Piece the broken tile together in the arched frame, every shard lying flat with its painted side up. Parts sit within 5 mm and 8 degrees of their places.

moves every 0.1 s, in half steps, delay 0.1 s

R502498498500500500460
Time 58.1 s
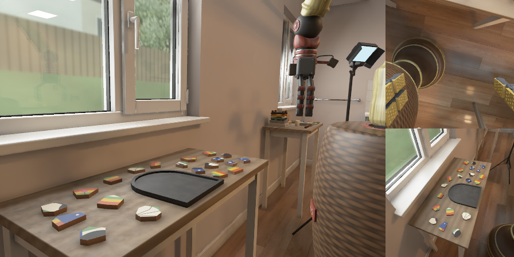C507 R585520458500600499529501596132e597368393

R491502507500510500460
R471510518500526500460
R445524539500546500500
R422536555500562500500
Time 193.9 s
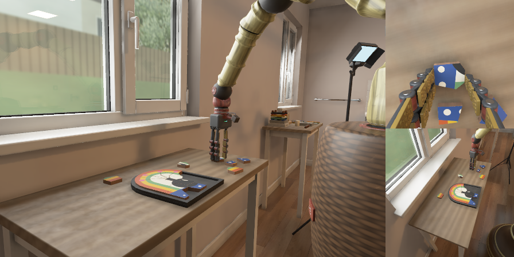C507 R527568522499600500571500570049e561424453

R488448449500468498500
R479454415500448500500
R473462390500432500500
R469478374500422500500
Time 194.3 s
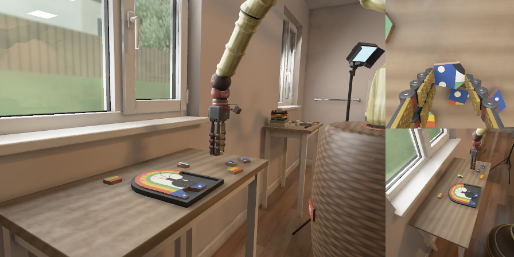C507 R524560510500600500550500586049e560415446

R469490374498420498500
R469498376498420498500
R470500378498420500500
R469496376498420500500
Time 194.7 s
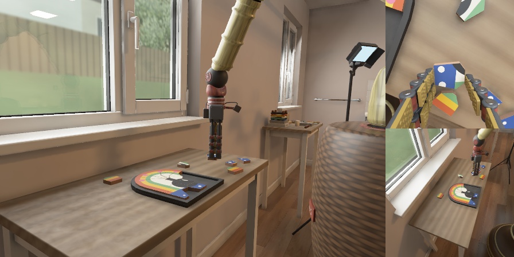C507 R518559485500600501497499600049e555406434

R469498374498420500500
R469500374498422500500
R470504378498422500500
R473510394498428500500
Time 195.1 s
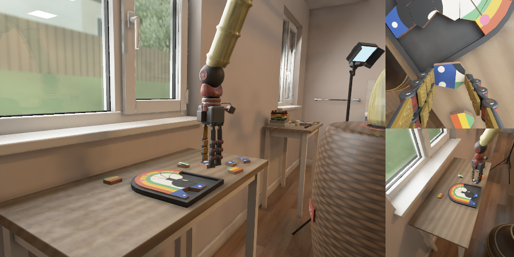C507 R511559460500600500445500583049e551400421

R479516414498438500500
R487516441498454500500
R491510463498470500500
R496504482500484502500
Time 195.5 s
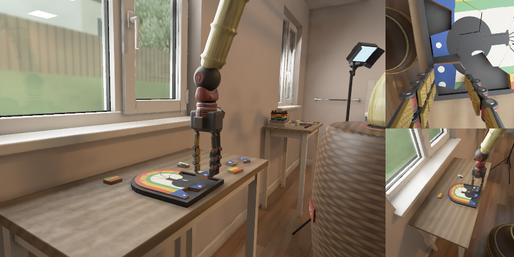C507 R507563444501600500416501554049e545399412

hold
hold
hold
hold
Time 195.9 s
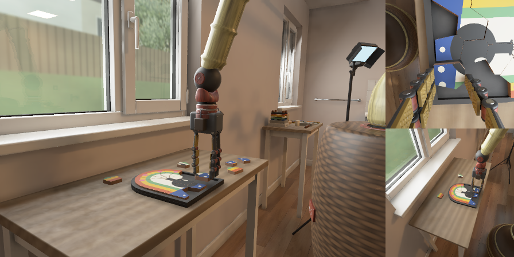C507 R507563443500600500414500552049e545399412

hold
hold
R500498500
hold
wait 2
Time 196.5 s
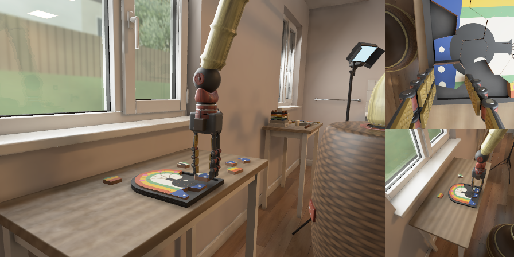C507 R507563443500600500414500552049e545400412

R502502500
R502510500
R502518500
R502518498
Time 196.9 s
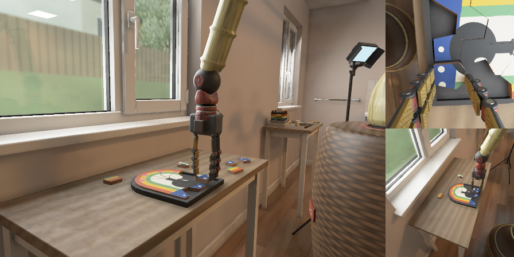C507 R507566444500600500414500552049e544401413

R501514494
R501508492500500500500
R501502492
R501500494
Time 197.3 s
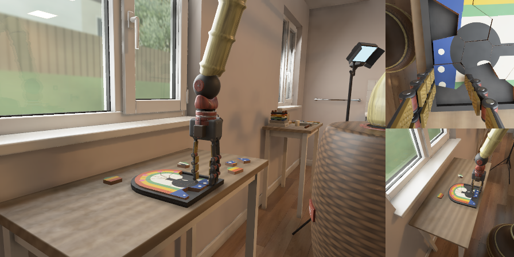C507 R507568443500600500414500552049e543403414

hold
hold
R502498498500500500510
R502496498500500500507
hold
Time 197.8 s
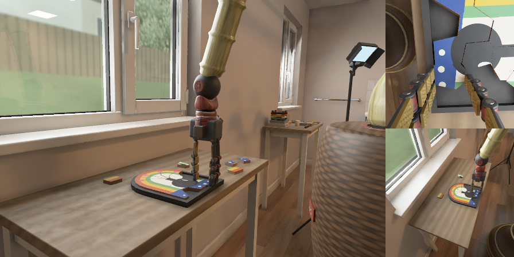C507 R507569442500600500414500552049e542403414

hold
hold
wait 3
R500484500500502500500
R501470506500508500503
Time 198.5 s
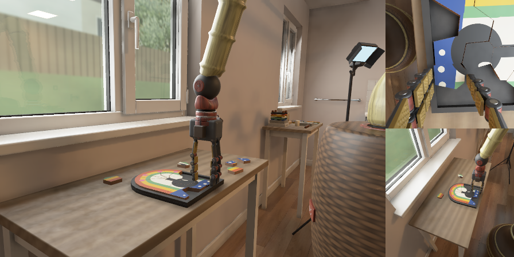C507 R507568442500600500414500552056e543403414

R496460522500518500500
R491462541500532500500
R478474570500552500500
R470488595500568500500
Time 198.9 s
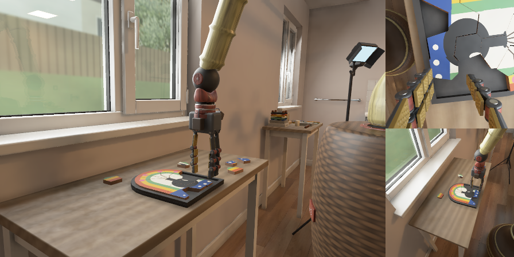C507 R505561448500600500424500565057e545400415

R469498607500576500500
R469496609500580500500
R469494607502580500500
R469494605502578502500
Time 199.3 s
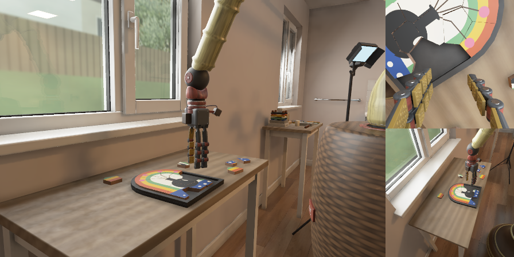C507 R499561467501600499461501592059e544406423

R469496605502578502500
R469498603502576502500
R474506591502570500500
R478514572502562500500
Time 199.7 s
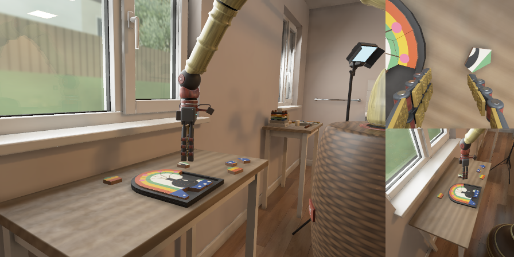C507 R492562491500600499521501598059e541418436

R486514547502546500500
R490508529504530502500
R497502512502516502500
hold
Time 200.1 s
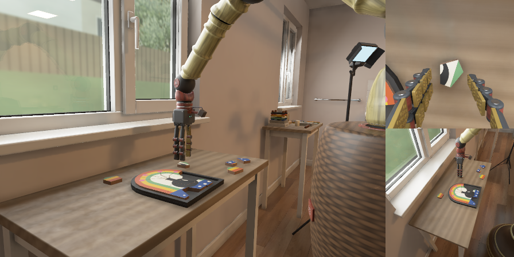C507 R489565501500600499549500587059e540424440

hold
hold
R502508498
R502518498
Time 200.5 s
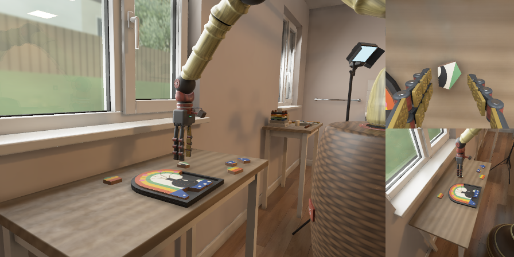C507 R489565501500600499550501587059e540425440

R502524498
R500518498
R500512498
R502504498502500500480
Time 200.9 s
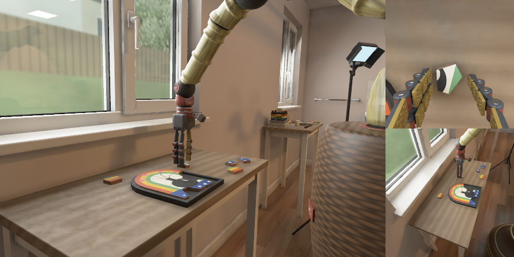C507 R489570501500600499550501587059e539428441

R502500498
R502498496
hold
hold
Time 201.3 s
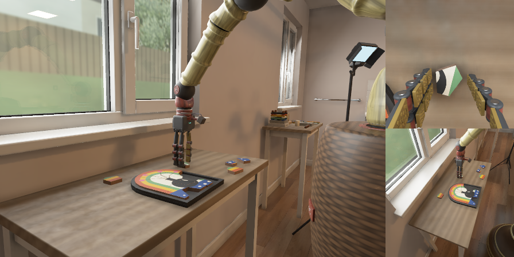C507 R489571501500600500550500587052e539429441

hold
hold
hold
R502496498500500500494
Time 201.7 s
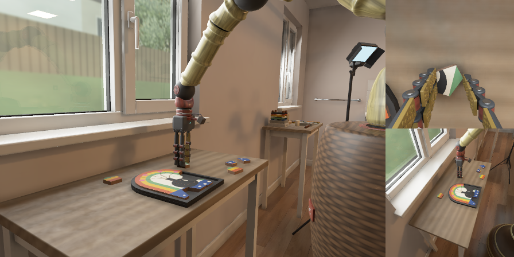C507 R489571501500600500550500587043e539429441

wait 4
R502496496
hold
hold
R504480496
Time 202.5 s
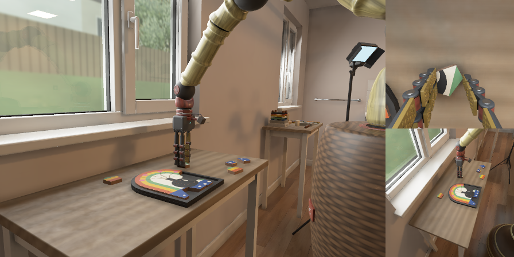C507 R489571501500600500550500587043e539428441

R503464490500498500500
R504450474500496500500
R508450451500494500500
R511458421500490500500
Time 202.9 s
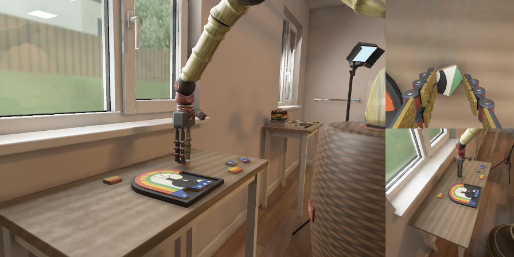C507 R489566499500600500548500587043e540424439

R513470397500486500500
R516486382498486500500
R516492380498486500500
R516496382498484498500
